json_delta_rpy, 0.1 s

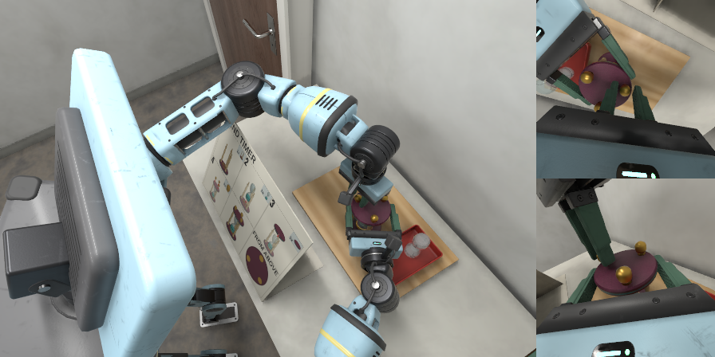R 613 188 133, 16 98 -14, 99 -17 -1, 95. L 583 209 164, 0 1 -100, -54 84 1, 27. Base. Camera 402 -124 886, -4 50 -86, 99 -9 -10

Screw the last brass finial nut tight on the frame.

{"right": {"grip": 0.76}, "left": {"rotation": {"roll": 0.0, "pitch": 0.0, "yaw": 12.1}}}
